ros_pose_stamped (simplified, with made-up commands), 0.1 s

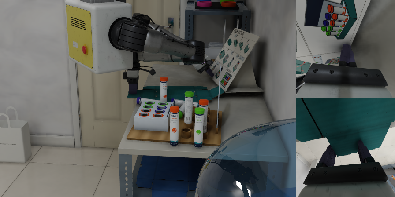R 220 98 872, -8 -12 -99, -54 -83 15, 62. L 675 43 900, 58 -25 -78, -73 28 -63, 0. Base. Camera -741 -1607 1528, 49 80 -34, 85 -53 0
right_pose: {position: {x: 0.2199, y: 0.0978, z: 0.8719}, orientation: {x: 0.956, y: -0.282, z: -0.023, w: 0.072}}
right_gripper: {position: 0.0622}
left_pose: {position: {x: 0.6749, y: 0.0434, z: 0.9005}, orientation: {x: -0.531, y: 0.780, z: -0.279, w: 0.180}}
left_gripper: {position: 0.0000}
base: {forward: 0.0000, left: 0.0000, turn_left: 0.000}

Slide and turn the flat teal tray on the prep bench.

right_pose: {position: {x: 0.2194, y: 0.0937, z: 0.8716}, orientation: {x: 0.955, y: -0.284, z: -0.024, w: 0.075}}
right_gripper: {position: 0.0602}
left_pose: {position: {x: 0.6794, y: 0.0439, z: 0.8914}, orientation: {x: -0.537, y: 0.777, z: -0.271, w: 0.185}}
